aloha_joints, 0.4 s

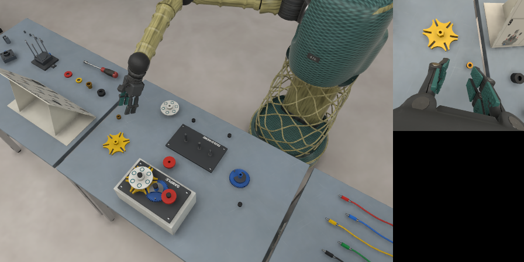R joints 93 61 84 85 75 66 42, 907 -519 99, 43 -10 -90, -24 -97 -1, 50. Torso joints 570. Camera 1325 259 1173, -41 -35 -84, -65 76 0
[1.631, 1.063, 1.462, 1.486, 1.311, 1.158, 0.738, 0.45, 0.570]

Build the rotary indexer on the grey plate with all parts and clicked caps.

[1.592, 1.030, 1.447, 1.343, 1.328, 1.066, 0.644, 0.45, 0.570]
